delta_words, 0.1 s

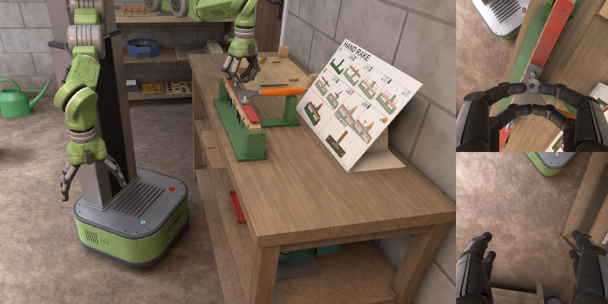R -335 613 774, 0 100 0, 90 0 43, 126, tips 18 -74 147, 18 74 147, -18 74 147, -18 -74 147. L 63 450 1147, 0 100 0, 82 0 57, 16, tips 18 16 131, 18 -16 130, -18 -6 130, -18 6 130. Base. Camera 1399, 2 54 84, 100 -4 0

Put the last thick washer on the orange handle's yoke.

R right 0i500500500m500500500 L left 2 down 1 away 2 close 15t500496498i500506497m500504498r500496498 B500500500
